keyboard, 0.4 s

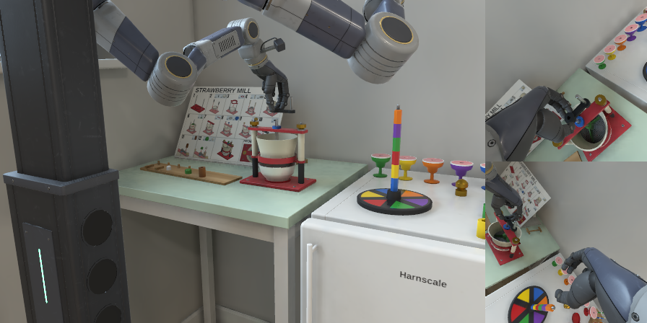R 327 15 1106, 0 100 0, 13 0 99, 40, tips 15 19 124, 24 75 125, 7 74 125, -10 40 66, -21 39 59. L 92 139 1282, 0 100 -1, -69 -1 -73, 15, tips 16 -31 124, 24 -62 125, 5 -60 125, -10 -43 56, -22 -42 50. Base. Camera 1218, -1 23 97, 100 3 0

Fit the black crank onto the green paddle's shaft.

L> f1 x15
